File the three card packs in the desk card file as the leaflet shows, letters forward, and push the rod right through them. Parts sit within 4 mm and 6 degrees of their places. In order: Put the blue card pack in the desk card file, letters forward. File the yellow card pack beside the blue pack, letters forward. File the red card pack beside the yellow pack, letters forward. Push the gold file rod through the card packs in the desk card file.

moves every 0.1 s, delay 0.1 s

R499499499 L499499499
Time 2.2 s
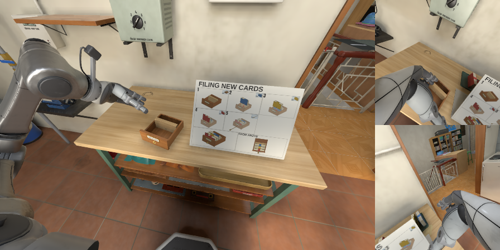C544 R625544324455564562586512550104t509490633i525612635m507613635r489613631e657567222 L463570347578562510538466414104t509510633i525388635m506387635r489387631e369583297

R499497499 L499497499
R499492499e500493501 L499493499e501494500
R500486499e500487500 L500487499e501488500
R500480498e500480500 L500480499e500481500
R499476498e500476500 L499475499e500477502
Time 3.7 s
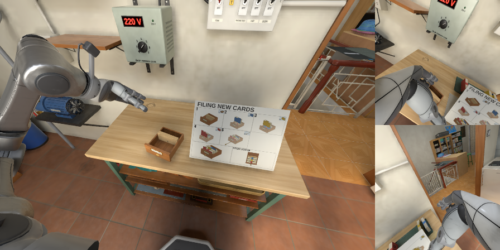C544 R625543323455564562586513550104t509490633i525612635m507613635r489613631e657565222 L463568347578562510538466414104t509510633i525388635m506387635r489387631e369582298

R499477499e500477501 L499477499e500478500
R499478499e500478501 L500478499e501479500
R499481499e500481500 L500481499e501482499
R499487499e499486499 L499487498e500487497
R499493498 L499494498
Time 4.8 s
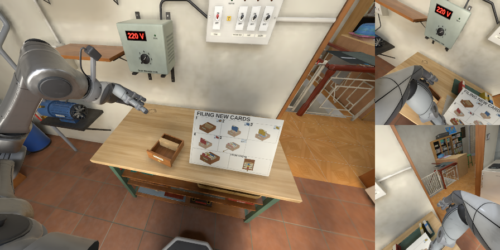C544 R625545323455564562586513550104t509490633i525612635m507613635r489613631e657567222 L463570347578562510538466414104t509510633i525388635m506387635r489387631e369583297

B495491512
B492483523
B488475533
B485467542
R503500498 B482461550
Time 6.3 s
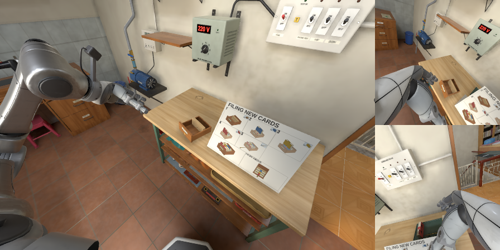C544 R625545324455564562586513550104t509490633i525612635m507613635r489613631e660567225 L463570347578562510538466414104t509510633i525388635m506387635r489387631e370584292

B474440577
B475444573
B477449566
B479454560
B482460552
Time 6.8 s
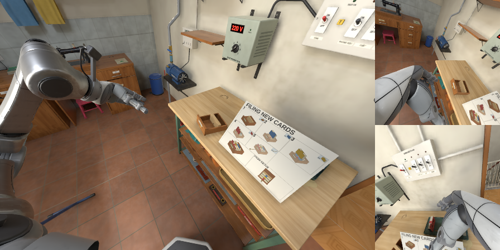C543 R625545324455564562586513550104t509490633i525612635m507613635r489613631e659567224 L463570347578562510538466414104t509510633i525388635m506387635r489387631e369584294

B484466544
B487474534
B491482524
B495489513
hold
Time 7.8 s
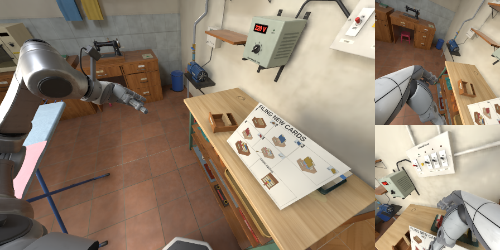C544 R625544323455564562586512550104t509490633i525612635m507613635r489613631e657567221 L463570347578562510538466414104t509510633i525388635m506387635r489387631e369583297

hold
hold
hold
hold
hold
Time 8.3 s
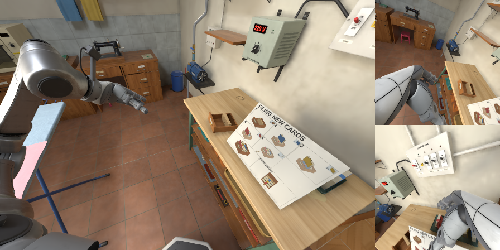C544 R625545324455564562586513550104t509490633i525612635m507613635r489613631e657567222 L463570347578562510538466414104t509510633i525388635m506387635r489387631e369583297

Rt500497499i500504498m500501499
Rt499489495i500514493m500509495r500505498
Rt498479489i500521487m500518489r500512493
Rt497476485i500524483m500525482r500521485
Rt498481487i500518483m500517485r500522483
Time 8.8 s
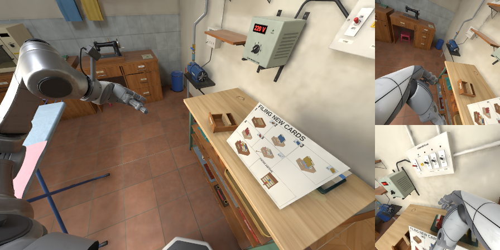C544 R625545324455564562586513550104t507477627i525628626m507625628r489621627e657567222 L463570347578562510538466414104t509510633i525388635m506387635r489387631e369583297

Rm500510490r500519483
Rm500507493r500511490
Rm500505496
Rt500497496
hold
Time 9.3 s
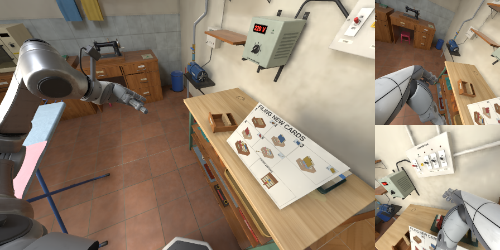C544 R625545324455564562586513550104t506461615i525642612m507643612r488643608e657567222 L463570347578562510538466414104t509510633i525388635m506387635r489387631e369583297

hold
R497499499500500501500
R492499502501499504500
R483498505501497509500e501497503
R472498508502495515500e501495502
R463496509502494522500e501494503
R456494510500494529500e501493507
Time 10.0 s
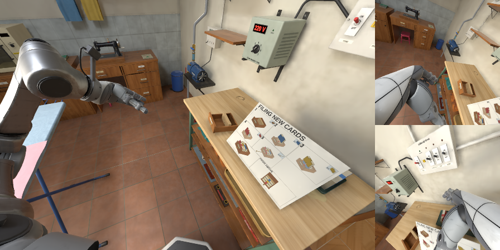C544 R616544326442555561580525554104t506461615i525642612m507643612r488643608e657565223 L463570347578562510538466414104t509510633i525388635m506387635r489387631e369583297

R451491510498494537500e501493508
R450486510496496544500e500492510
R452481510491498551500e501490508
R459477512486501557500e501490508
R469475516480505563500e500490511
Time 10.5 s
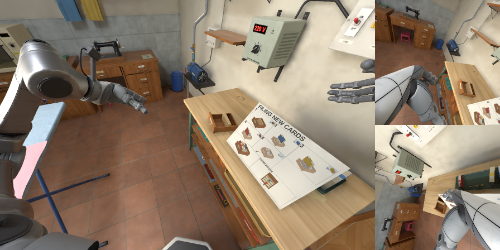C544 R590535332416504554537577552104t506461615i525642612m507643612r489643608e658559227 L463570347578562510538466414104t509510633i525388635m506387635r489387631e369584297

R484474523474509568500e500491510 Le500500500
R501479531469513571500e500489508 Le499500500
R519489539464517573500e500489506
R537503546460522574500e500488505
R553521549458527575500e500489504
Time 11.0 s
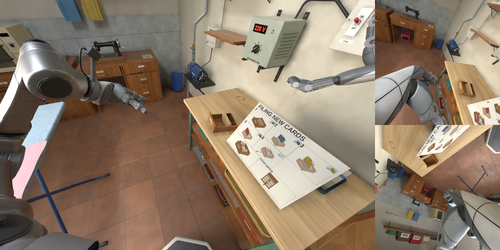C544 R591524349464459584435575509104t506461615i525642612m507643612r489643608e658552231 L463570347578562510538466414104t509510633i525388635m506387635r489387631e369583297

R567541547458532575500e499488502
R577558539459537573500e498486501
R583577525460542569500
R584585508464546564500
R583592489468550559500e499487497
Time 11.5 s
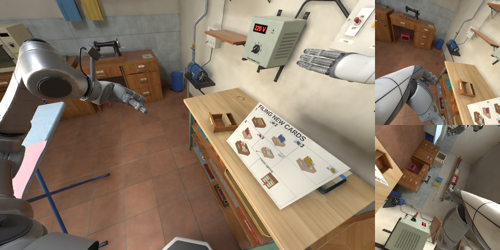C544 R631555370536536586416473547104t506461615i525642612m507643612r489643608e657545231 L463570347578562510538466414104t509510633i525388635m506387635r489387631e369583297

R577593472471552552500e499487496
R569587458475553544500e499489497
R560580447478552536500e499491497
R550569441481549529500e499492497
R540558440483545523500e499494498
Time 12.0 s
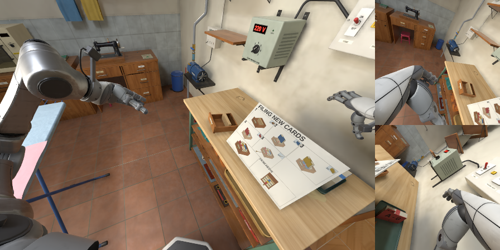C544 R667602350527594520517475595104t506461615i525642612m507643612r489643608e657540228 L463570347578562510538466414104t509510633i525388635m506387635r489387631e369583297

R530546444486539517500e499495500
R522535452488532512500e499496501
R515524462491524507500
R509514474494515504500
R504506485496508502500
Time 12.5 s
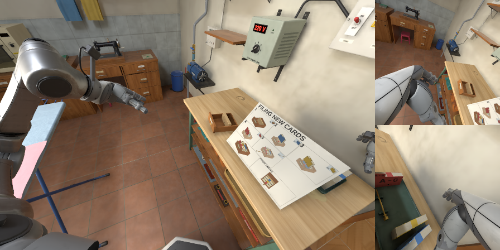C544 R679622325505600491570503572104t506461615i525642612m507643612r489643608e656536227 L463569347578562510538466414104t509510633i525388635m506387635r489387631e369583297

hold
hold
hold
hold
hold
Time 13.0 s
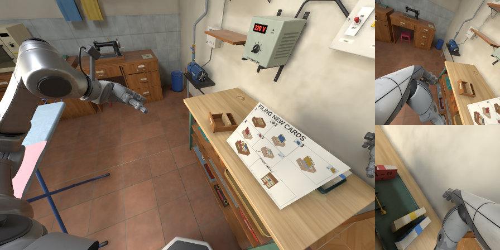C544 R680623323503599489573506569104t506461615i525642612m507643612r489643608e656537227 L463570347578562510538466414104t509510633i525388635m506387635r489387631e369583297

R498498498
hold
hold
hold
R505506495502503500500t500502501i500497503m500497503r500496504
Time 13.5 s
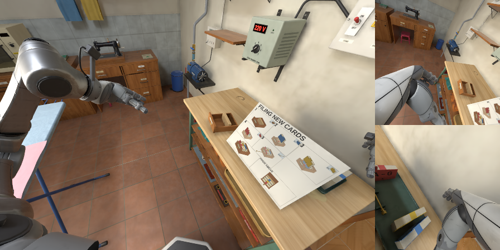C544 R679623322503599489573506569104t506461615i525642612m507643612r489643608e656536227 L463569347578562510538466414104t509510633i525388635m506387635r489387631e369583297

R510513491504508501500t500503502i500498501m500499500
R511520490507512502500t499511507i500494504m500496502
R507523493508514502500t500501500i500498502m500498502
R499524498509515502500t499505503i500498502m500498501
R491523503508516503500t500495497i500501501m500499502
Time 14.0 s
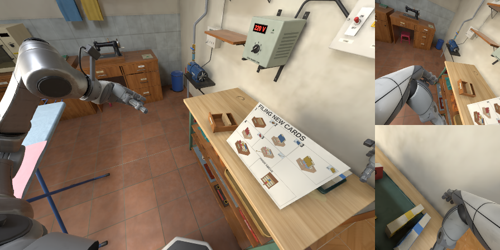C544 R683633320499600500585501552104t506467619i525638616m507639615r489640612e657540227 L463569347578562510538466414104t509510633i525388635m506387635r489387631e369583297

R488519506507514502500
R491514505505510501500
R494507502503505501500
hold
hold
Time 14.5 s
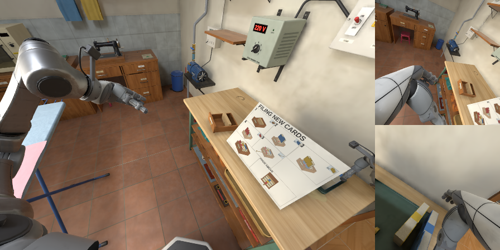C544 R679640322496600508592500539104t506463617i525638616m507638616r489640612e657546229 L463569347578562510538466414104t509510633i525388635m506387635r489387631e369583297

hold
hold
R500505499t500501501i500497503m500499502r500498502
R500513498t501505504i500493506m500495505r500494505
R500520498t500507507i500490508m500492507r500491508
R500523499t501511508i500489508m500490508r500489509
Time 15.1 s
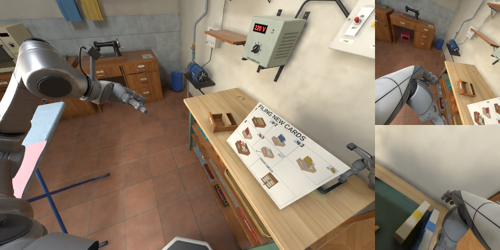C544 R679645322496600508592500539104t506467620i525632622m507634621r489634617e658549230 L463569347578562510538466414104t509510633i525388635m506387635r489387631e369583297

R499522499t501511506i500489508m500489508r500489509
R499518499t501511505i500495504m500490508r500494504
R499513499t501508503i500495503m500495503r500495504
R499510499i500497502m500496503r500496502
Rt500501500i500499500m500499500r500496503
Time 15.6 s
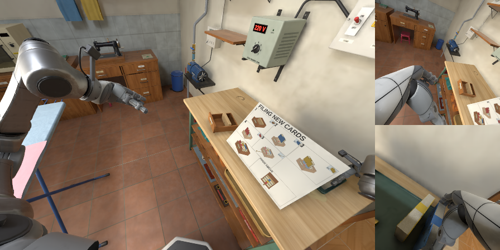C544 R679654322496600508592500539104t508481629i525623629m507623630r489623626e658556232 L463569347578562510538466414104t509510633i525388635m506387635r489387631e369583297

R499501499t498499500i500493503m500495502r500494503
Rt497510504i499486504m500492501
Rt498521507i499483505m500490502
Rt498523507i499486504m500493501
Rt498525506i499486504m500492502r500497502
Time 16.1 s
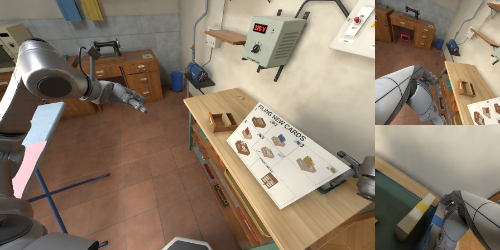C544 R679654322496600508592501539104t508480629i525618630m507619631r489617629e658556232 L463570347578562510538466414104t509510633i525388635m506387635r489387631e369583297

Rt498525506
Rt498524506
Rt498523506i499485505
Rt498523506
R500499499t498523506
R500494499t498524506
R499485499t498524506i499485504
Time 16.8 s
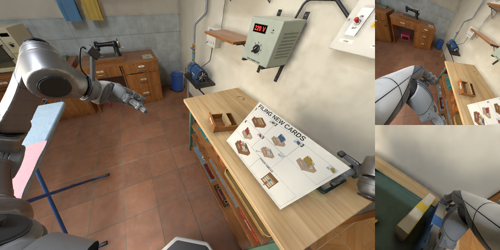C544 R679654322496600508592501539104t508481629i525619631m507619631r489614631e658556232 L463570347578562510538466414104t509510633i525388635m506387635r489387631e369583297

R499471500t498524506
R499460500t498524506
R499452500t498524506
R498449503t498524506
R497452511500499500500t499524506
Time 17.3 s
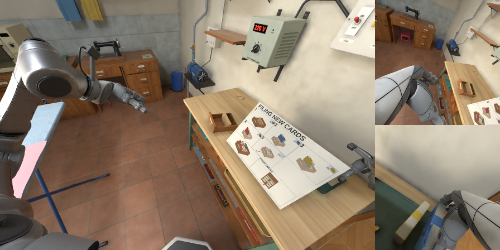C544 R679637322497600508592500539104t508481629i525619631m507619631r489614631e657544228 L463569347578562510538466414104t509510633i525388635m506387635r489387631e369583297

R495457521500498500500t499524506e499489508
R492462532500497500500t499524506e500500518
R489465541500496500500t499524506e500508526
R485468545500495500500t499523506e499511532
R482467545500495500500t499523506
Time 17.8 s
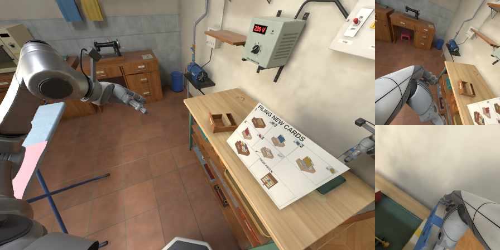C544 R676617338496600508590501543104t508482630i525619631m507619631r489614631e657543237 L463570347578562510538466414104t509510633i525388635m506387635r489387631e369583297

R480467544500494499500t499523506
R478468542500494499500t499524506i499486504
R475468541501494500500t499524506
R472469541501494500500t499524506
R470470540500493499500t499524506
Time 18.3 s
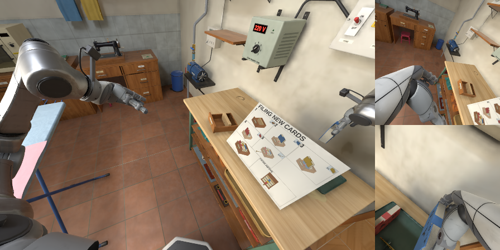C544 R665601360495600507585501552104t508481630i525619631m507619631r489614631e654547255 L463570346578562510539466414104t509510633i525388635m506387635r489387631e369583297

R468472539500493499500t499524506
R466472538501492500500t499524506
R464473536501492500500t499524506e484498537
R463475534501492500500t499524506m499491502e482495537
R462477533500492500500t499524506
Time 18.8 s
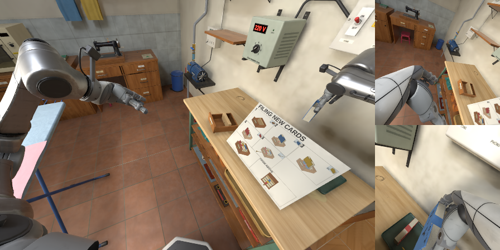C544 R648588380494600506577501563104t508482630i525619631m507619631r489614631e646547273 L463570346578562510538466414104t509510633i525388635m506387635r489387631e369583296

R460480533500491500500t499524506
R457481533501490499500t500524506
R455484531501490499500t500524506
R454486530501490500500t500524506
R453489529501489500500t500524506
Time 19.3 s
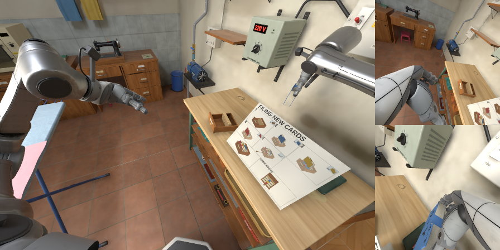C544 R626579398494600505565501576104t508482630i525619631m506619632r489614631e634546291 L463570346578562510538466414104t509510633i525388635m506387635r489387631e369583296

R452493528501488500500t500523506e471498531
R451499527501487500500t500523506m500491501e470498530
R450503526501486500500t500524506
R451510524501486500500t500524506
R452514522501486501500t500524506
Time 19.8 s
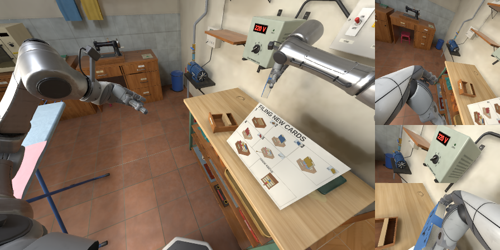C544 R601579413493600503546500589104t508482630i525619631m507619632r489614631e620546305 L463570346578562510538466414104t509510633i525388635m506387635r489387631e369583296

R454522519500485501500t500524506
R457528517501485500500t500524506i498486504
R461534514501485500500t500524506
R465538512501485500500t500524506e477520512
R470543509501486501500t500524506e479522511
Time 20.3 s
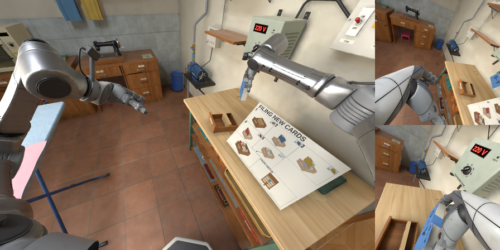C544 R578593423492600501521501598104t508482630i525619631m507619632r489614631e607554314 L463570346578562510538466414104t509510633i525388635m506387635r489387631e369583296

R474547507501486501500t500524506e479526510
R479551505501486501500t500524506e480527508
R482552504501487500500t500524506
R486552502501489500500t500524506
R489548500501491500500t500524506
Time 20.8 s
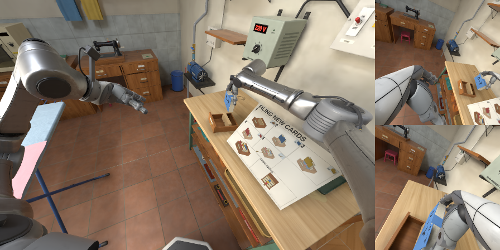C544 R565618427492600499496501600104t508482630i525619631m507619632r489614631e597567317 L463570346578562510538466414104t509510633i525388635m506387635r489387631e369583296

R494539499500494501500t500524506
R498529498500496501500t500524506i499486504
R500518498t500524506
R501512498t500524506
R501505498t500524506
